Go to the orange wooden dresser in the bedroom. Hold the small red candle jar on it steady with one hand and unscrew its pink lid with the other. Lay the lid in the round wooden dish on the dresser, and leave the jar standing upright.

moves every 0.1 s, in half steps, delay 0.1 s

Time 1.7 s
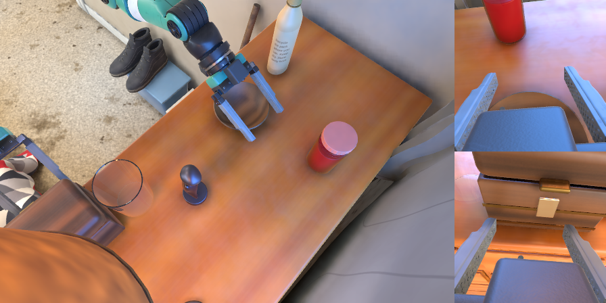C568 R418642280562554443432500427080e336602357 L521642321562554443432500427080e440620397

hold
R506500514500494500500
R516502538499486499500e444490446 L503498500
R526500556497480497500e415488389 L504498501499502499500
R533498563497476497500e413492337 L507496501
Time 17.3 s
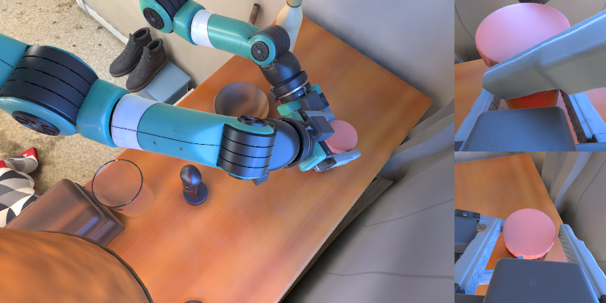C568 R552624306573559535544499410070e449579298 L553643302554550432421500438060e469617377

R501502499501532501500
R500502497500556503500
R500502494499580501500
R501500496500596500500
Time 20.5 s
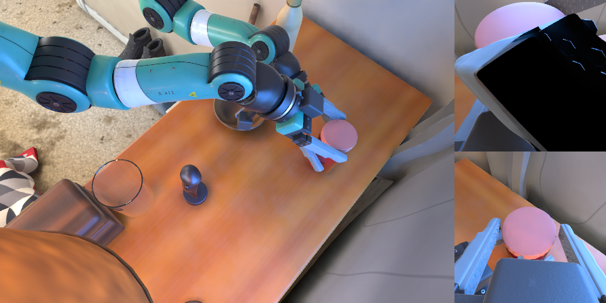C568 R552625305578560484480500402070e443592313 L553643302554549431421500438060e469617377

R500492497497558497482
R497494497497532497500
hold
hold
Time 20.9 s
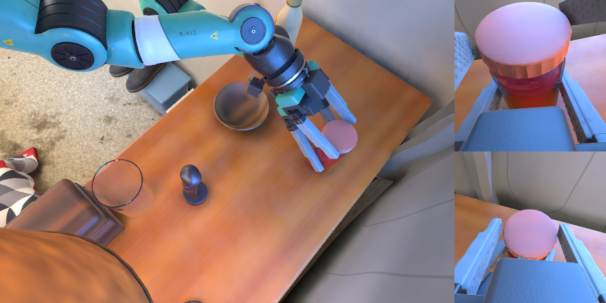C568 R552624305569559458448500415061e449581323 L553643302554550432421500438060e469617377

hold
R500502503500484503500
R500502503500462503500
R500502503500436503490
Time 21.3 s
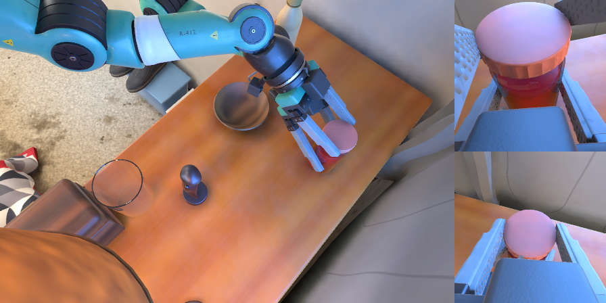C568 R552624305571559461451500413059e449581323 L553643302553550432421500438060e469617377

R500502506500414500500
R499500507499402501500
R497500509500396500500
R499496507499406499500
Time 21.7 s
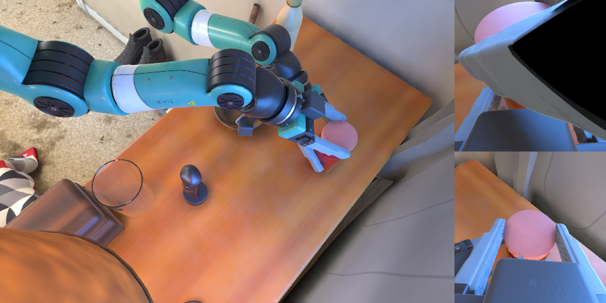C568 R553623306580560502502500400059e442592312 L553643302553551432421500438060e469617376

R499496504499430499500
R497494503499456499500
hold
R499498499
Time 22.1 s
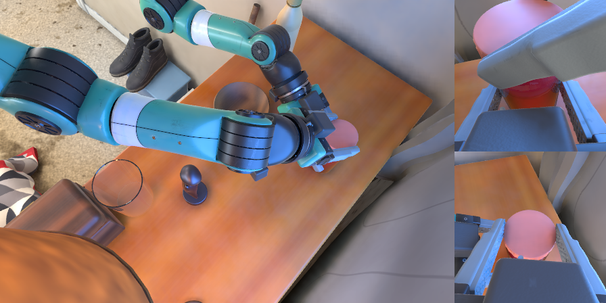C568 R552623307573559534543499410059e448581299 L553643302553550432421500438060e469617377

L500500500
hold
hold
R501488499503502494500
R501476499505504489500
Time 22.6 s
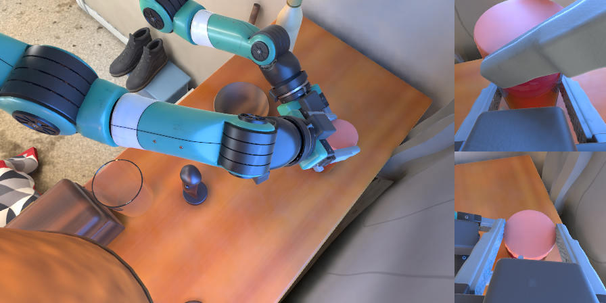C568 R552623307573559535544500410059e449579298 L553643302554550432421500438060e469617377

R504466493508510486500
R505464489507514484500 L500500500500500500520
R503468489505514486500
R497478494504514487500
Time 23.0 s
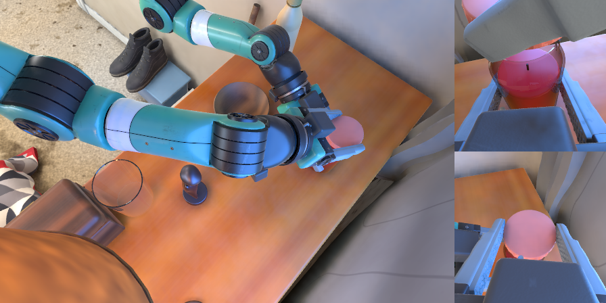C568 R553618305578552533539500408060e445585299 L553643302554550432421500438060e469617377

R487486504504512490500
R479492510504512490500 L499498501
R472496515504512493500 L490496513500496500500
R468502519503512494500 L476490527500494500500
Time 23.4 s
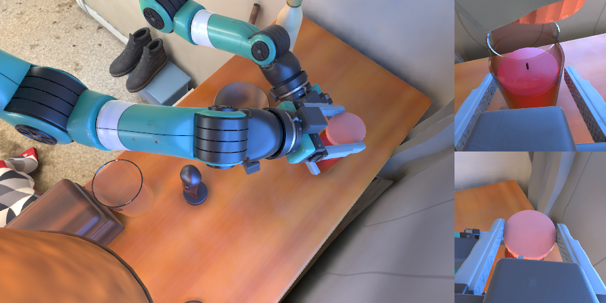C568 R551614305584546528531500405060e440593301 L553643302553550432421500438080e469617377

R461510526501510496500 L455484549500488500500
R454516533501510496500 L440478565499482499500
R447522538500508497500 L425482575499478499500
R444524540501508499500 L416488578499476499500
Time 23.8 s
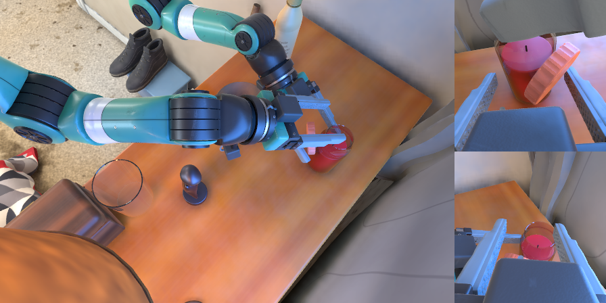C568 R544615310588543522525500403049e432602306 L547640310558550435426500433080e461620382

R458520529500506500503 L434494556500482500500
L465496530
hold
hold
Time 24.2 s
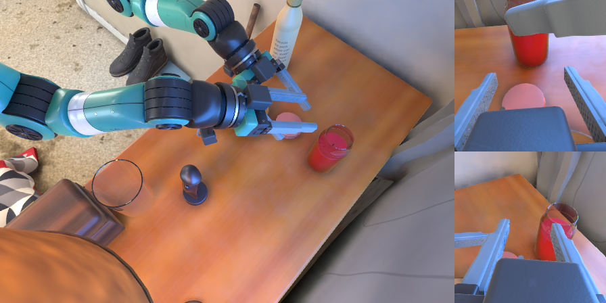C568 R536619315589543519521500402052e423609310 L535638320565550442434500425080e447620391

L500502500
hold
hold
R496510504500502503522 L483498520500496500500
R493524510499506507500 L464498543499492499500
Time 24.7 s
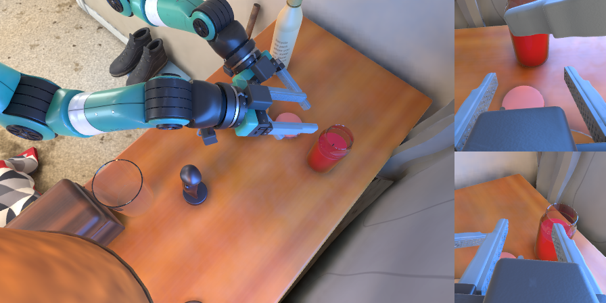C568 R537619315589542519521500402052e424609310 L535638320565549442434500425080e447620391

R492540517497510511500 L439498569499488499500
R492548520497512514500 L428500580499484499500
R495552523497512517500 L419498589499482499500
R495554523497512517500 L422500594499482499500
